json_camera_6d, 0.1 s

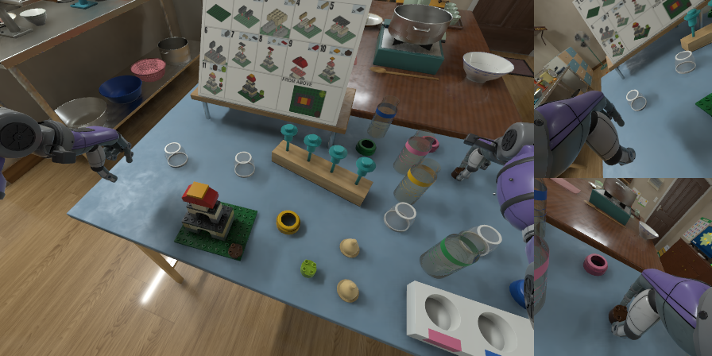R 532 -19 646, 0 62 79, 56 -65 52, 17, tips 16 24 125, 15 69 125, 6 44 74, -10 40 66. L -340 -25 553, 0 61 79, -26 76 -59, 27, tips 14 -18 124, 15 -76 125, 7 -43 74, -10 -41 66. Base. Head 0 52. Camera 1279, 0 -62 -79
{"right": {"position": [0.532, -0.019, 0.646], "rotation": [-0.831, -0.437, 0.344, 0.556, -0.653, 0.515], "gripper": 0.017, "thumb": [0.016, 0.024, 0.125], "index": [0.015, 0.069, 0.125], "middle": [0.006, 0.044, 0.074], "ring": [-0.010, 0.040, 0.066]}, "left": {"position": [-0.340, -0.025, 0.553], "rotation": [0.966, 0.203, -0.163, -0.260, 0.762, -0.593], "gripper": 0.027, "thumb": [0.014, -0.018, 0.124], "index": [0.015, -0.076, 0.125], "middle": [0.007, -0.043, 0.074], "ring": [-0.010, -0.041, 0.066]}, "base": [0.000, 0.000, 0.000], "head": [-0.001, 0.906]}

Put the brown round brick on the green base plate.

{"right": {"position": [0.532, -0.024, 0.640], "rotation": [-0.831, -0.437, 0.344, 0.556, -0.653, 0.515], "gripper": 0.016, "thumb": [0.015, 0.027, 0.124], "index": [0.015, 0.065, 0.124], "middle": [0.006, 0.044, 0.075], "ring": [-0.010, 0.040, 0.065]}, "left": {"position": [-0.340, -0.024, 0.553], "rotation": [0.966, 0.203, -0.163, -0.260, 0.762, -0.593], "gripper": 0.027, "thumb": [0.014, -0.017, 0.124], "index": [0.015, -0.076, 0.125], "middle": [0.007, -0.043, 0.074], "ring": [-0.010, -0.041, 0.065]}, "base": [0.000, 0.000, 0.000], "head": [0.000, 0.906]}
